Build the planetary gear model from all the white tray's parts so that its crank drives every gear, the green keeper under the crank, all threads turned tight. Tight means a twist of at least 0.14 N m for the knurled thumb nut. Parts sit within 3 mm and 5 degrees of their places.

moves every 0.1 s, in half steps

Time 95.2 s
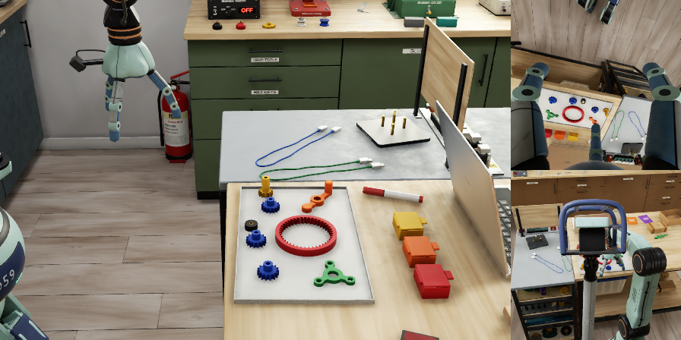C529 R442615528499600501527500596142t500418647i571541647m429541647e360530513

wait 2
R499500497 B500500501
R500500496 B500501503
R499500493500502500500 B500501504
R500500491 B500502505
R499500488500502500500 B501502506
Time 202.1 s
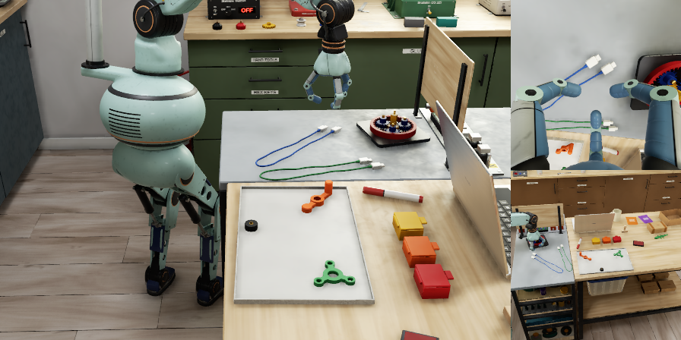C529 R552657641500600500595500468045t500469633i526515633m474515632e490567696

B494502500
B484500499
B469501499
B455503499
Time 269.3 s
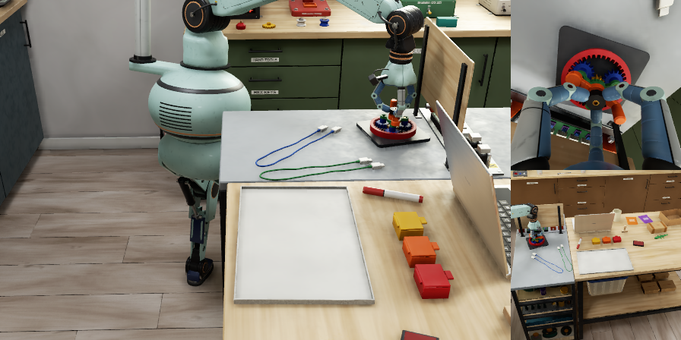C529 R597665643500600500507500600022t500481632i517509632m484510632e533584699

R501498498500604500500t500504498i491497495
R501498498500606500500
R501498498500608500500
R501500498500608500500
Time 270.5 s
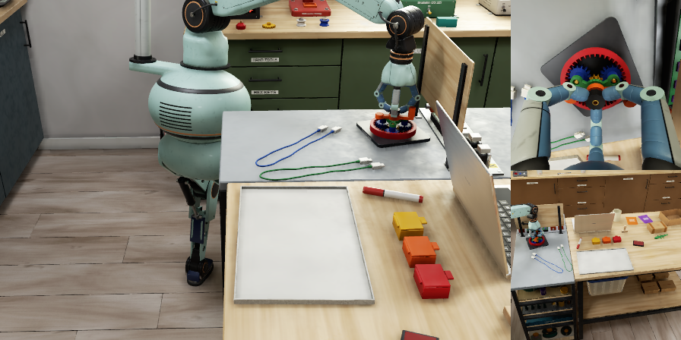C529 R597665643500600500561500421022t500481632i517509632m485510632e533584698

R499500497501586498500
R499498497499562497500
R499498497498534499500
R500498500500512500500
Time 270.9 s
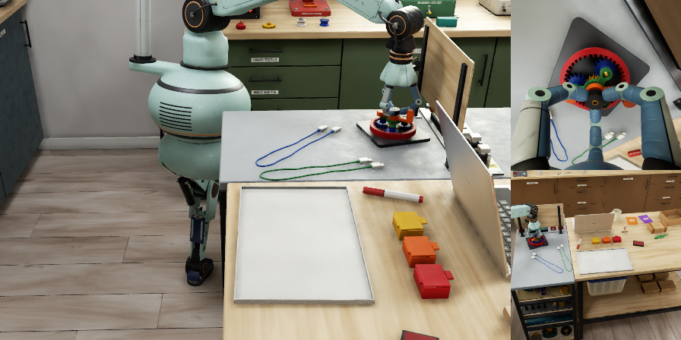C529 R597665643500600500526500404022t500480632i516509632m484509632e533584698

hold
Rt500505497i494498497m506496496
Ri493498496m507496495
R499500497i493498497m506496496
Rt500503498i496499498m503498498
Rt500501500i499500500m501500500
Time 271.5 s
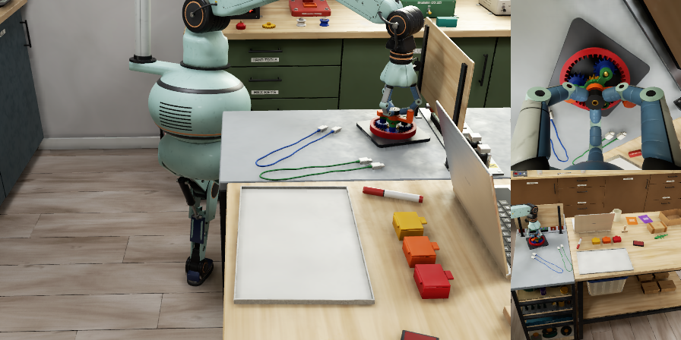C529 R597665643500600500527500404022t500480632i516509632m484509632e533584698

R498494499500486500500t500498500i502501500m498501500
R500488500500460500500t500496500i504502500m497502500
R500480500499434502500t500496500i504502499m496502499
R500474500499410502500m497502500
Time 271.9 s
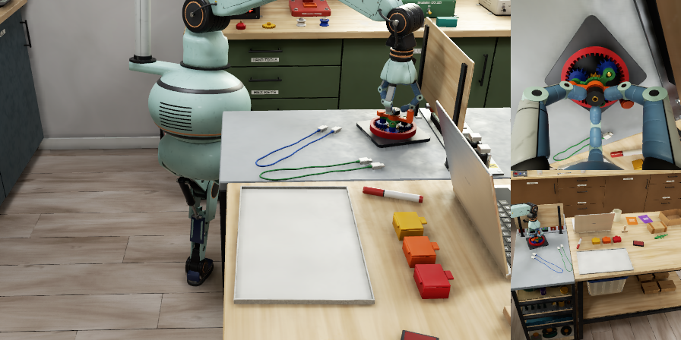C529 R597662642500600500552500415029t500476632i519511632m481510632e532583699

R502476501500396500500i502501500m497502500
R500484500502392501500
R500494500501392503500
R500500500499392502500
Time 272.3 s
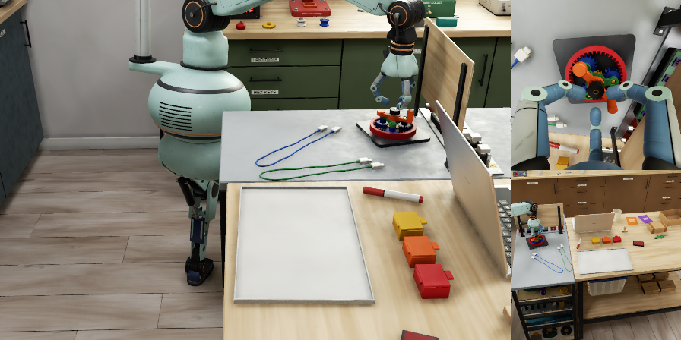C529 R597659642500600500595500468033t500475632i521512632m479512632e532583699

R502500501500392500500
R499500502500390500500
R499502502499392502500
R500500500499392502500
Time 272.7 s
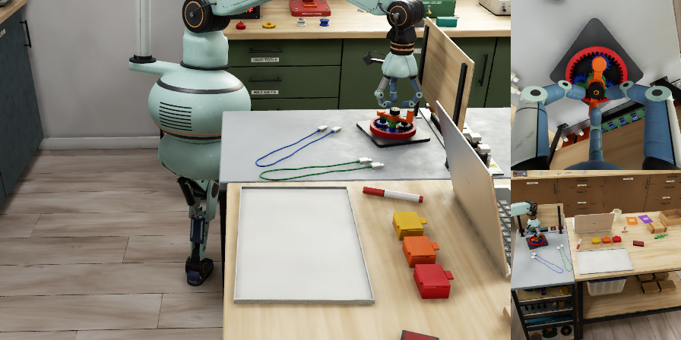C529 R597659643500600500588500548034t500475632i521512632m478512632e532582699

R500506500499392502500
R500514500500390500500
R499520502500390500500
R497522501499392502500
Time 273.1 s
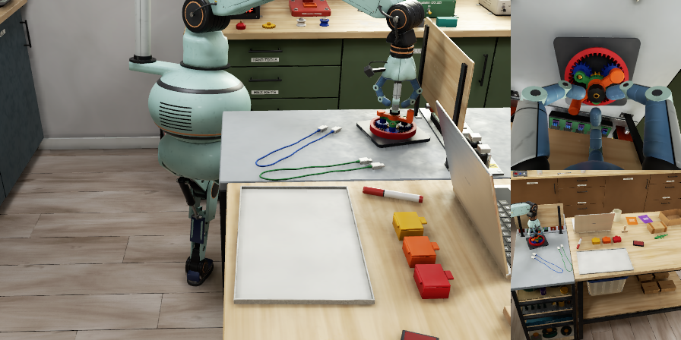C529 R597661643500600500525500597034t500475632i521512632m478512632e532583699

R500520500499406502500
R500514500500436500500
R500506500500466500500
R500502500500488500500
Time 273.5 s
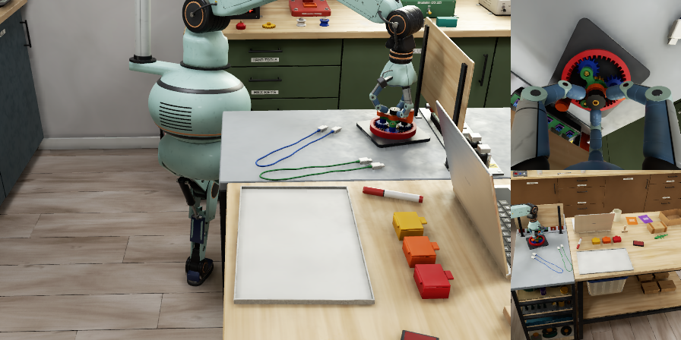C529 R597664643500600500464500593034t500475632i521512632m478512632e532584699

hold
R500500500500500500500
hold
Rt500506500i496498500m504498500
hold
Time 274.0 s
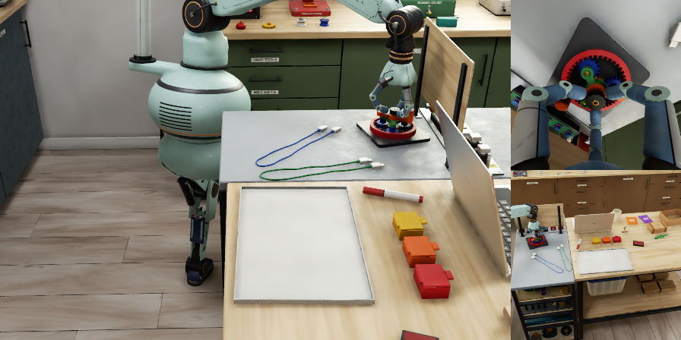C529 R597664643500600500463500593030t500478632i520511632m480512632e533584699

Rm504498500
R500500500500502500500t500503500i496498500m504498500
Rt500498500i500500501m504498500
R500500500500504500500t500499499i499499499m501499499
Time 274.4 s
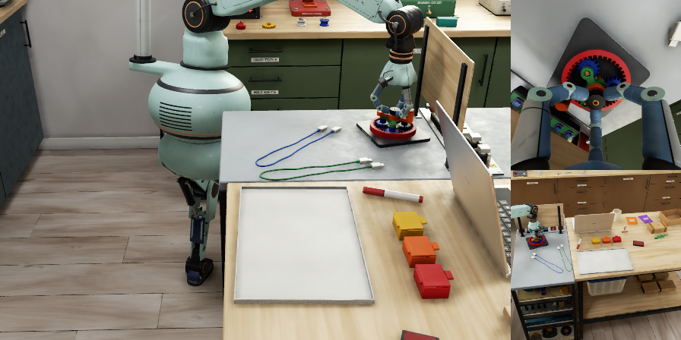C529 R597664643500600500464500593025t500480633i518510633m483510633e533584699

R500500500500514500500t500502498i496497497m504497497
R500500500500534500500t500504498i494496496m506497496
R500500500500560500500i495498497m505497497
R500500500501584498500i494498497m505496497
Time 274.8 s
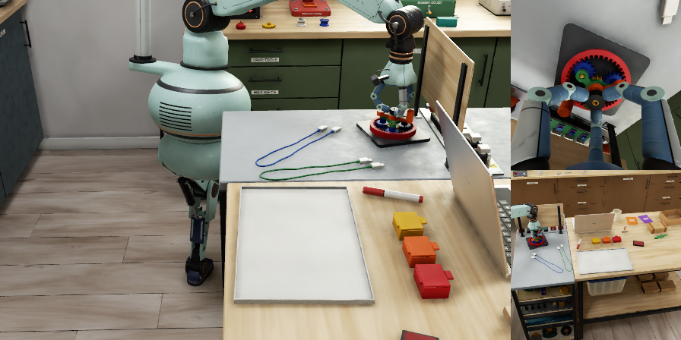C529 R597665643500600500489500599023t500481632i517509632m484510632e533584699

R501500498501600498500m505496496
R501500498500606500500t500504498i493497496m506495496
R501500498500606500500i492497496m507495495
R501500498500606500500t500505497
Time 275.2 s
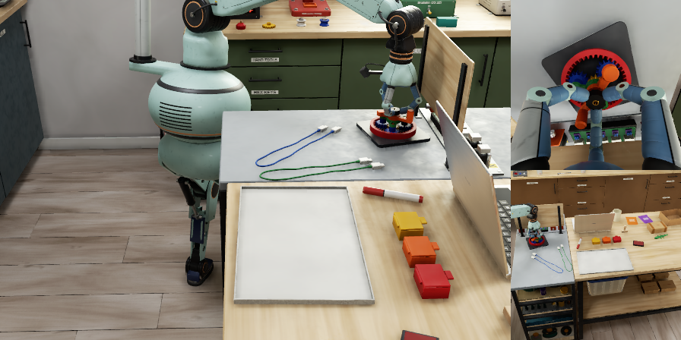C529 R597665643500600500569500572022t500481631i517509632m484510632e533584699

R501500498500606500500i491497495
R501500498501606498500
R501500498499608497500t500504498
R501500498500608500500
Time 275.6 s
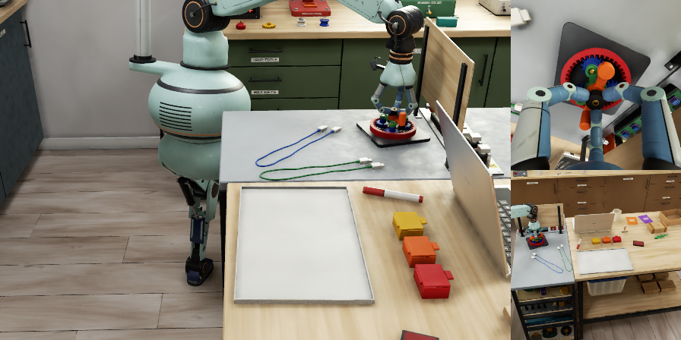C529 R597665643500600500600500500022t500481631i517509631m484510632e533584699

R501500498500606500500
R499500497501606498500
R499500497501606498500
R499500497500606500500
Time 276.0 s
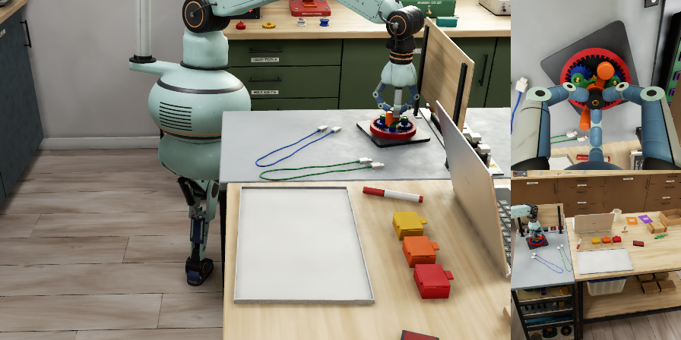C529 R597665643500600500570500429022t500481631i517509631m484510632e533584698

R499500497500598500500
R499500497498576499500
R499500497498552499500
R499500497501524498500
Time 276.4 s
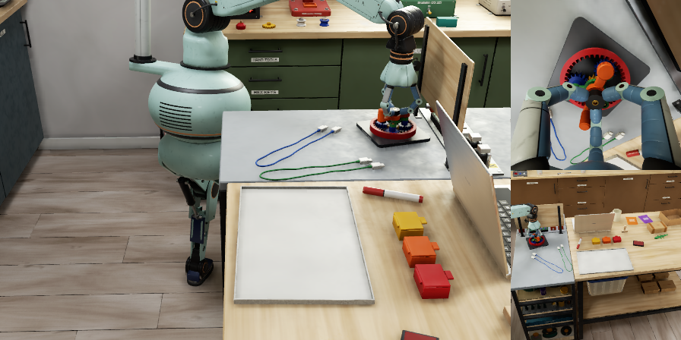C529 R597665643500600500527500404022t500481631i517509631m484510632e533584699

hold
R499500497500500500500
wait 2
R498498499500498500500t500504498i494498497m505496497
R498498499500492500500t500501499i498499499m501499499
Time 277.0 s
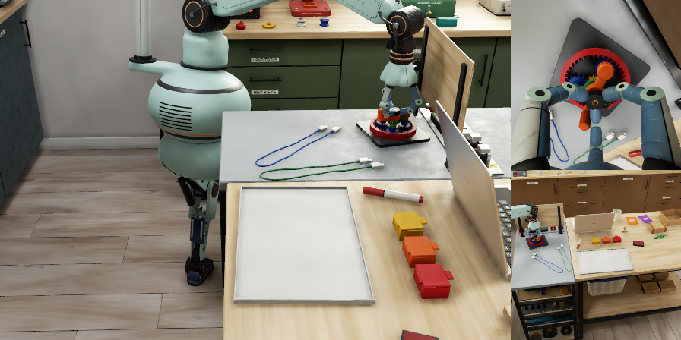C529 R597665643500600500526500403022t500480631i517509631m484509632e533584698

R499492497500470500500t500499500i501501500m499501500
R499482497500444500500t500496500i503502500m497502500
R498474499500418500500t500496500i503502500m497502500
R500472500500398500500m497502500
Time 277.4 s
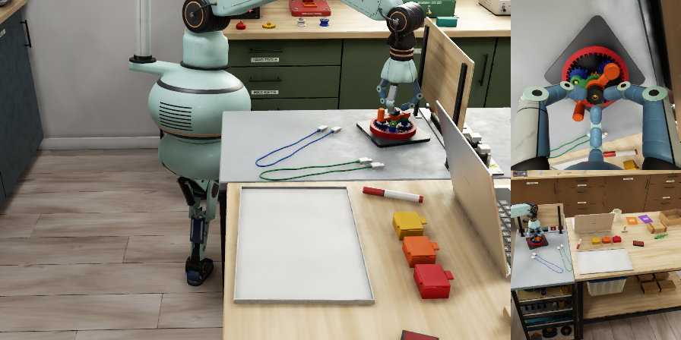C529 R597661642500600500561500421028t500477632i519511632m482511632e532583698

R502480501499390502500i502501500m497502500
R502490501499390502500i502501500
R500498500500390500500t500499501
R500500500500390500500m499500501
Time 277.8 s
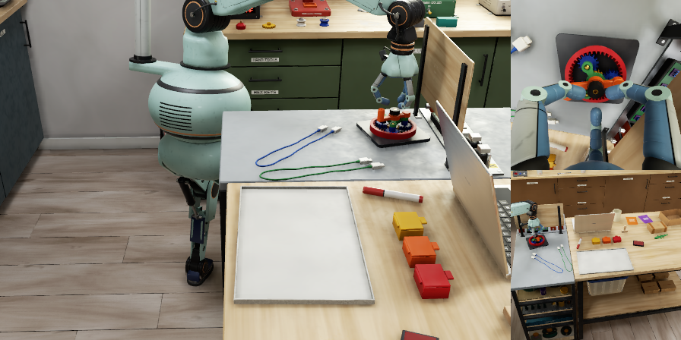C529 R597659642500600500600500492033t500475632i521512632m479513632e532582699

R499500502499390502500i500501501
R499500502499388502500
R499502502501390503500
R500502500501390503500
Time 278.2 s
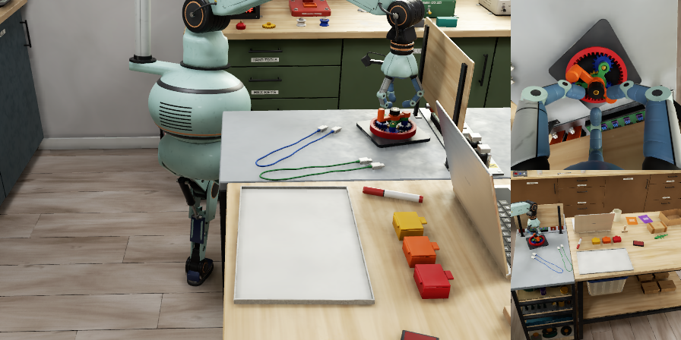C529 R597659643500600500573500568035t500475633i522513633m478512633e532582699

R500510500500390500500
R499518502500390500500
R499520502500390500500
R500520500500396500500
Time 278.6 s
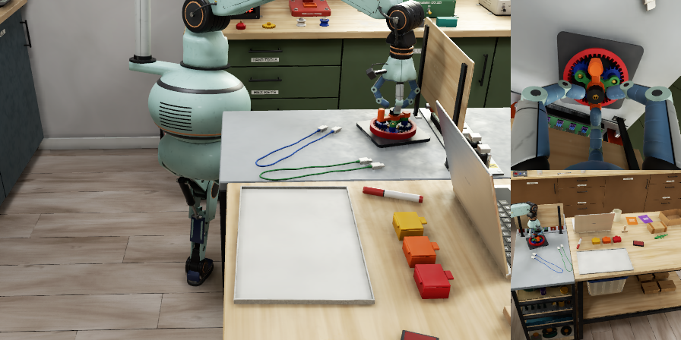C529 R597662643500600500499500600035t500475633i522513633m478512633e532583699

R500516500500422500500
R500510500500454500500
R500504500500480500500
hold
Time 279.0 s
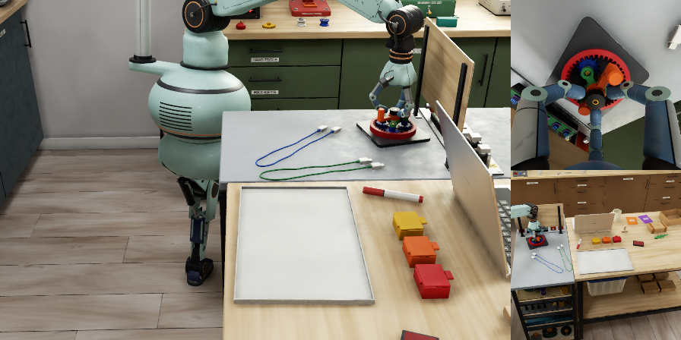C529 R597664643500600501460499592035t500475633i522513633m478512633e532584698

hold
Rt500506500i495497500m505497500
hold
Rm505497500
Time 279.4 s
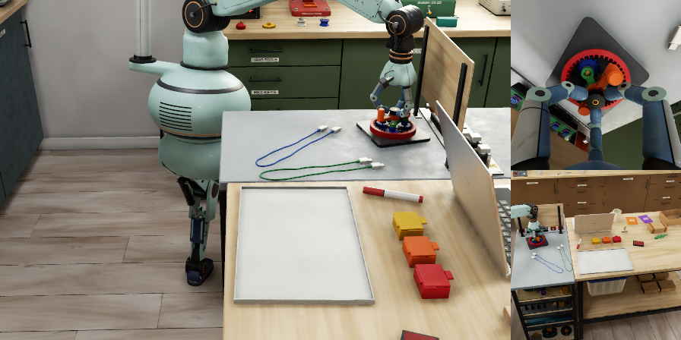C529 R597664643500600501460500592026t500479633i518511633m482510633e532584698

R500500500500502500500t500503500i495497500m505497500
Rt500499499i499499499m501500499
R500500500500508500500t500501498i496497497m504498497
R500500500500526500500t500504496i493496494m507496494
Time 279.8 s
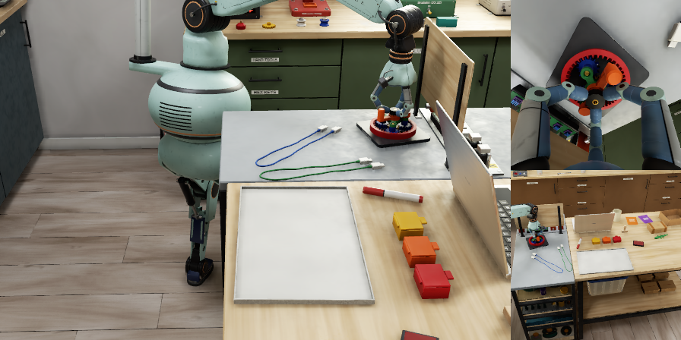C529 R597664643500600501463500593024t500479632i517510633m483510633e532584698

R500500500500548500500t500506497i491495494m509494494
R501498498498576499500
R501498498498596499500i491496495
R501498498500606500500
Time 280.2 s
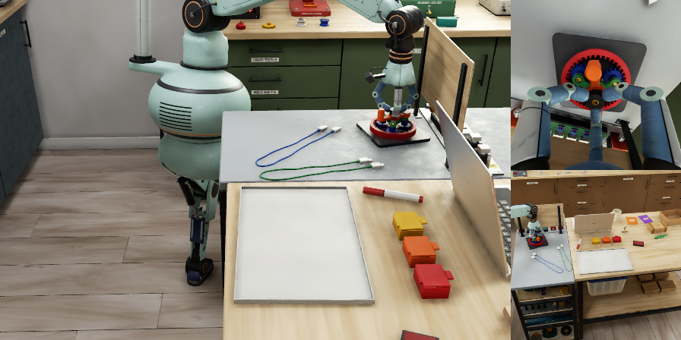C529 R597664643500600500524500597022t500481632i517509632m484510632e532583699

R501498498500608500500
R501498498501608498500
R501498498501608498500
R501498498500608500500
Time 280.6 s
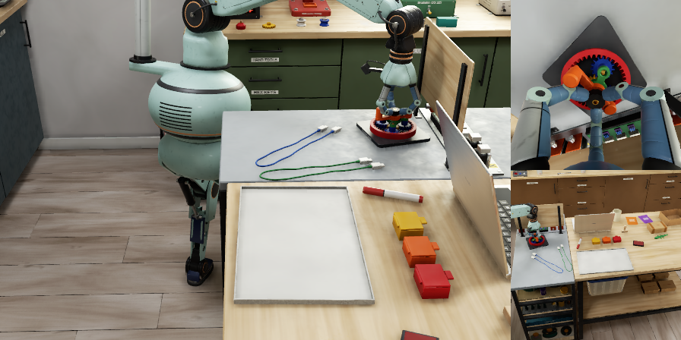C529 R597664643500600500582500557022t500481632i517509632m484510632e533584699

R499498497500608500500
R499498497501608498500
R499498497501608498500
R499498497500608500500
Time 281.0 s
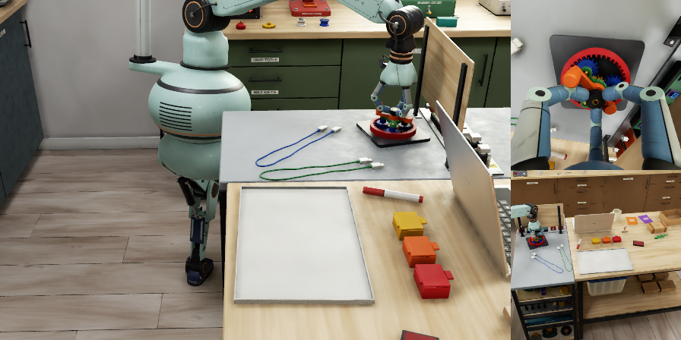C529 R597664643500600500595500470022t500481632i517509632m484510632e533584699

R499500497500608500500
R499500497498608499500
R499498497499604497500i490497495m507493495
R498498499501586498500
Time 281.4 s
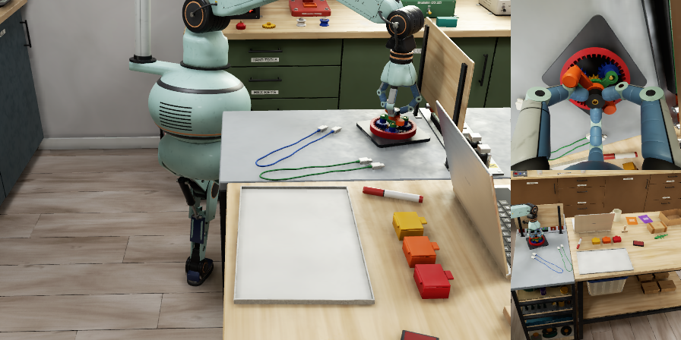C529 R597664643500600500547500412022t500480632i517509632m484509632e533584699

R498500499500564500500
R498500499500534500500
hold
hold
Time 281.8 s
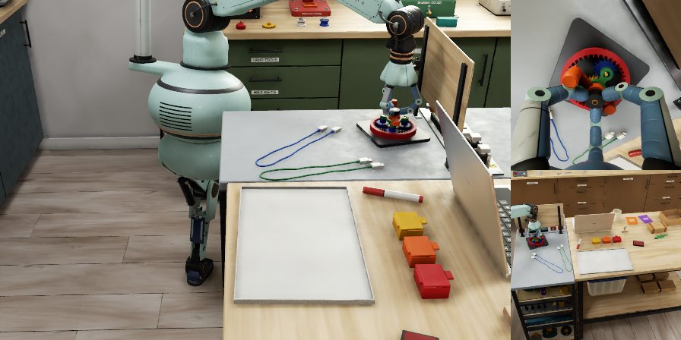C529 R597664643500600500527500404022t500480632i516509632m484509632e533584698

Rt500504498i493498496m505495496
R498498499500494500500t500501500i497499499m502498499
R498492499500470500500t500499500i501500500m499501500
R498484499500444500500t500497500i503502500m497502500
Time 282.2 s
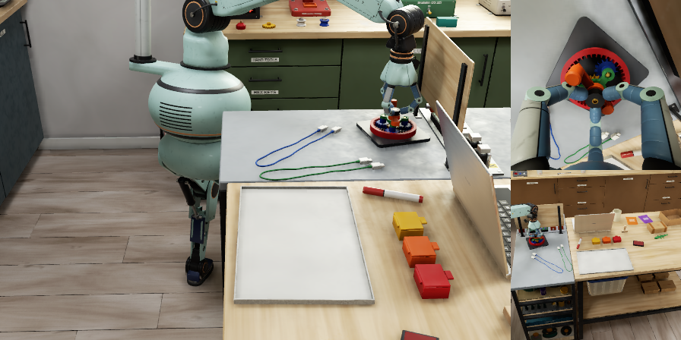C529 R597664643500600500535500406024t500479633i517509633m483509633e533584698

R498474499500418500500t500495500i504502499m496503499
R500472500500400500500
R502482501499392502500t500498500i503502500m497502500
R502492501499390502500
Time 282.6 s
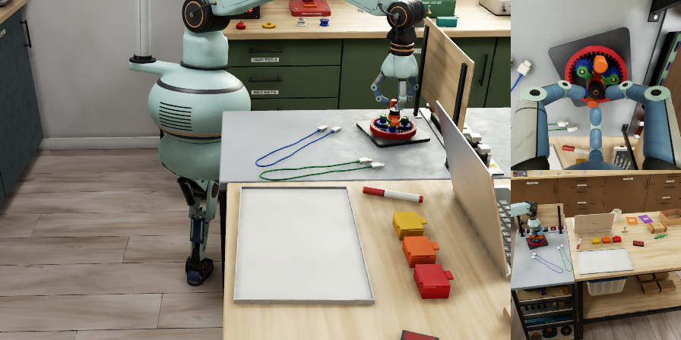C529 R597659642500600500587500451033t500475632i521511632m479512632e532582699

R500498500499390502500
R500500500500392500500
R499500502502392501500
R499500502501392503500
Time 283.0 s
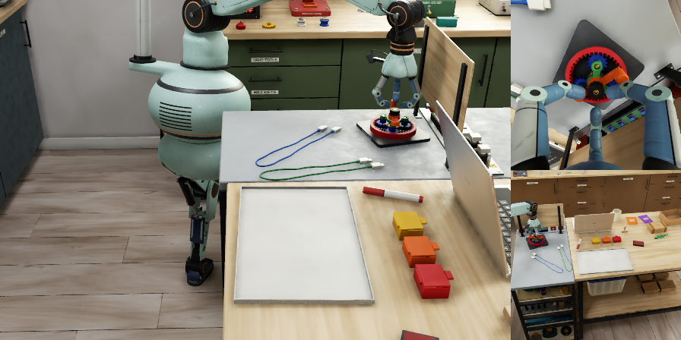C529 R597659643500600500595500531034t500475632i522512633m479512632e532582699

R500502500499390502500
R500502500500392500500
R499508502500390500500
R499518502500392500500
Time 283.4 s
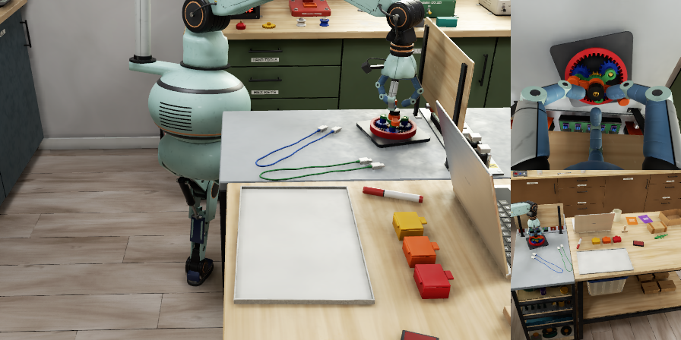C529 R597660643500600500532500595034t500475632i522512633m479512632e532582699

R500522500499392502500
R500520500499396502500
R500514500500422500500
R500508500500454500500
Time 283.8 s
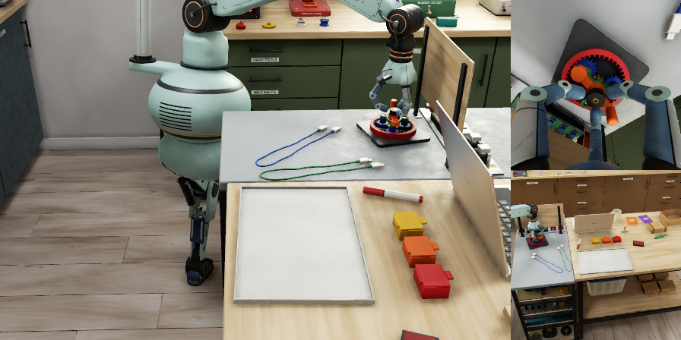C529 R597664643500600500471500596034t500475632i522512633m479512632e532584699

R500504500500478500500
R500502500
hold
hold
Rt500506500i496498500m504498500
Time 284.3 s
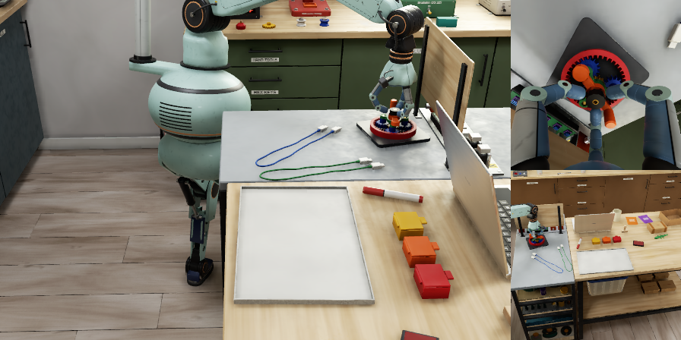C529 R597664643500600500462500593034t500475632i522512633m479512632e533584698

R500500500500502500500
Rt500506500i496498500m504498500
R500500500500502500500i496498500m504498500
R500500500500504500500t500498500i496498500m504498500
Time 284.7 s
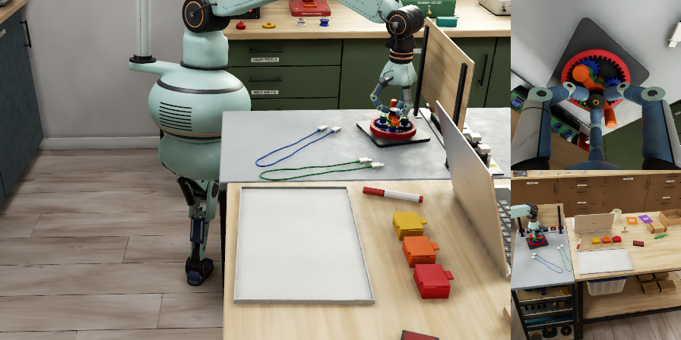C529 R597664643500600500464500593024t500480633i518510633m483510633e533584698

R499500502500508500500t500499500i499500500m501500500
R500500500500526500500t500502498i496498497m503498497
R500500500500548500500t500506497i493496495m507496495
R500500500500574500500t500507496i491495494m509494494
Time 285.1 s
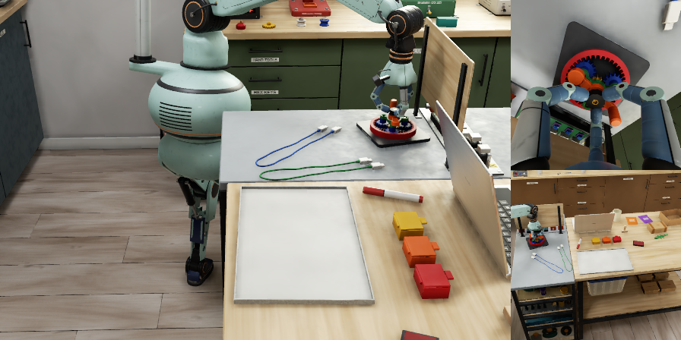C529 R597664643500600500490500599023t500481632i517509632m484510632e533584699

R500500500498596499500
R501500498498604499500t500505497i491497495
R501500498501606498500
R501500498501606498500
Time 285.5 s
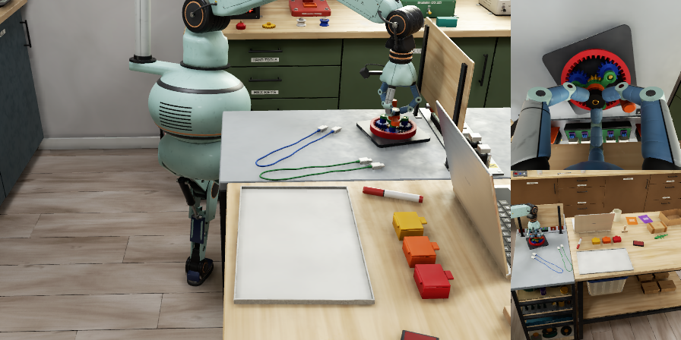C529 R597664643500600500563500578022t500481632i517509632m484510632e532583699

R501500498500606500500
R501500498500608500500
R501500498501606498500
R499500497501606498500
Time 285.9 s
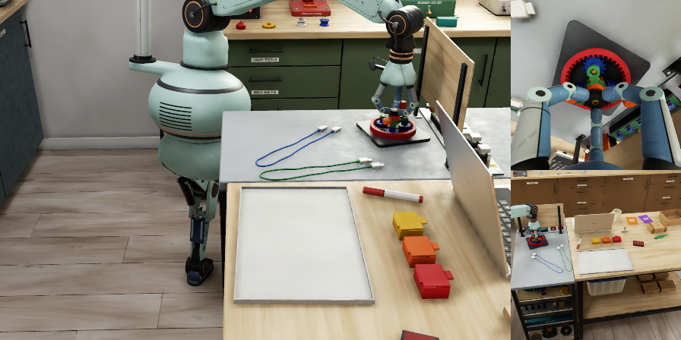C529 R597664643500600500598500519022t500481632i517509632m484510632e533584699

R499500497500606500500
R499500497500606500500
R499500497501606498500
R499500497501606498500
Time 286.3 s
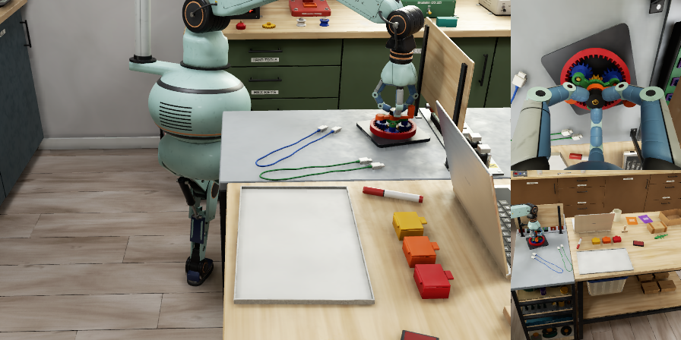C529 R597664643500600500582500443022t500481632i517509632m484510632e533584699

R497500496500604500500
R497500496500586500500
R497500496500562500500
R496500498500534500500
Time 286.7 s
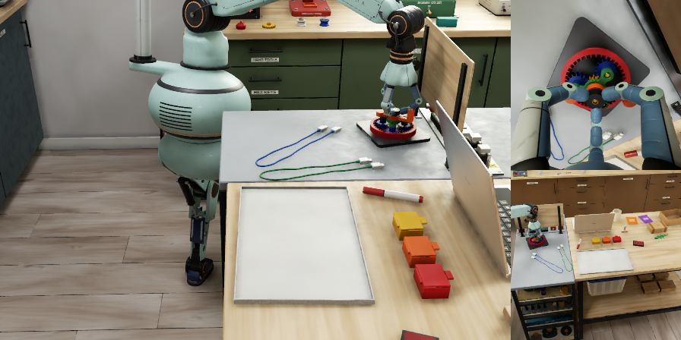C529 R597665643499600500528500404022t500481632i517508632m484510632e533584698

hold
hold
Ri490498495m507494495
Rt500505498i491498496m506494496
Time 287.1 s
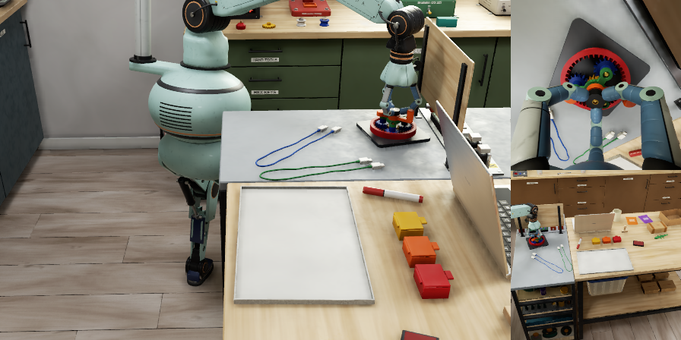C529 R597665643499600500526500403022t500481632i517509632m484510632e533584698

Rt500502499i496499498m503497498
R498498499500496500500t500499500i501500500m500501500
R498494499500478500500t500497500i502501500m498501500
R498488499500452500500t500495500i504502500m496502500
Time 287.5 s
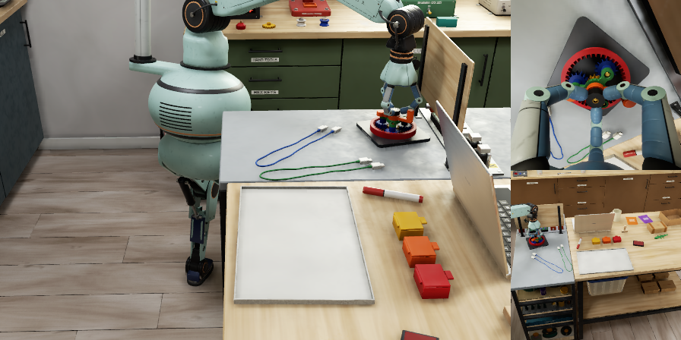C529 R597664643499600500537500407026t500478632i519510633m483511632e533584698

R498478499500424500500m496502500
R501474498500404500500t500498500
R502478501500394500500i501502500m498501500
R502488501500390500500m498500500
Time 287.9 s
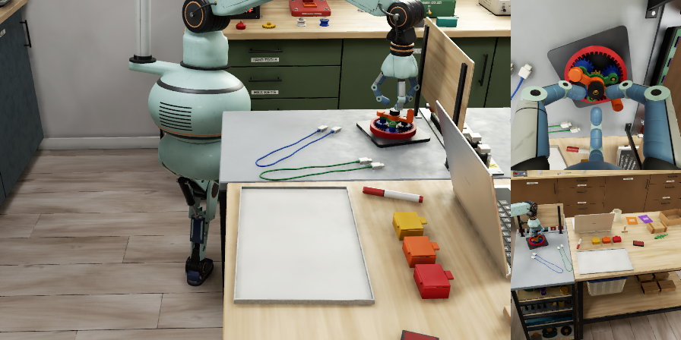C529 R597659643500600500590499456033t500475632i521511633m480513632e532582699

R500496500499392502500
R500500500499392502500t500499500m499500500
R499502502501392503500
R499500502501390503500
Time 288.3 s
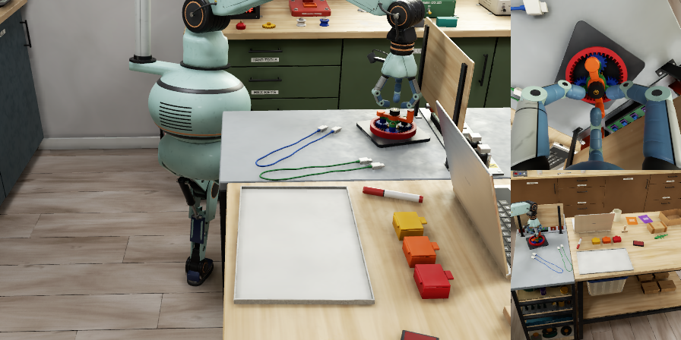C529 R597659643500600500594500535034t500475632i521512633m478512632e532582699

R500500500500390500500t500500501
R500500500500390500500
R499508502500390500500
R499516502499390502500
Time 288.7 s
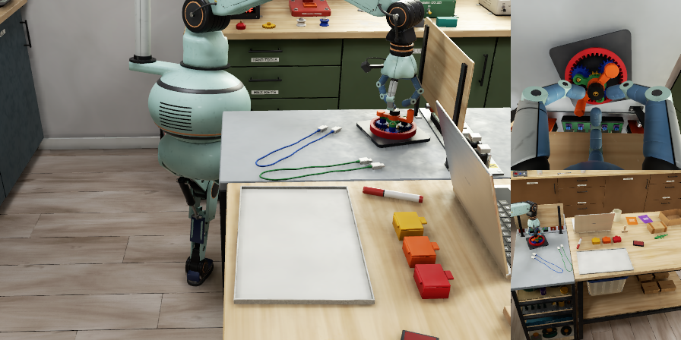C529 R597660643500600500537500593034t500475633i521512633m478512632e532582699

R500520500499390502500
R500522500500392500500
R500518500500414500500
R500510500500446500500
